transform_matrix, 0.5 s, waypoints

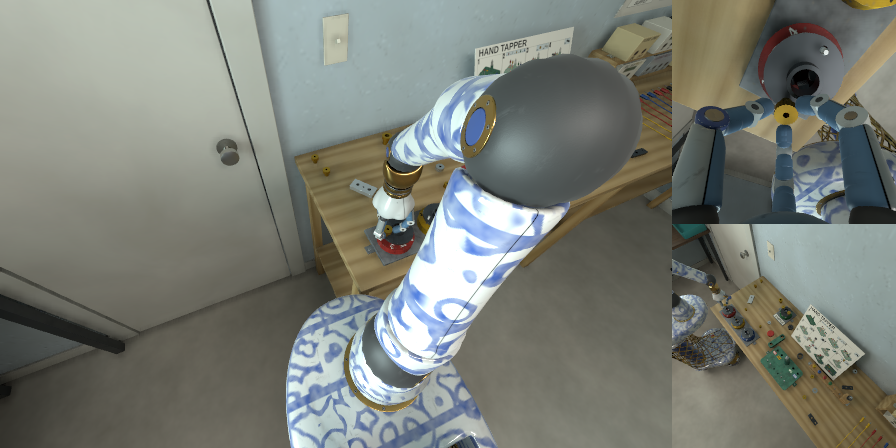R 333 -146 82, 1 -1 -100, -100 -4 -1, 27, tips 0 -20 146, 20 10 147, -18 11 147. Base. Head -22 55. Camera 7 124 676, 53 -21 -82, -37 -93 0
matrix: 0.036 -0.999 0.008 0.333 -0.999 -0.036 -0.010 -0.146 0.010 -0.008 -1.000 0.082; gripper: 0.027; thumb: 0.000 -0.020 0.146; index: 0.020 0.010 0.147; middle: -0.018 0.011 0.147
base: 0.000 0.000 0.000
head: -0.382 0.959

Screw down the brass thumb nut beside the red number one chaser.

matrix: 0.861 -0.508 0.005 0.332 -0.508 -0.861 -0.008 -0.145 0.008 0.005 -1.000 0.082; gripper: 0.036; thumb: 0.000 -0.025 0.146; index: 0.023 0.013 0.146; middle: -0.022 0.013 0.147
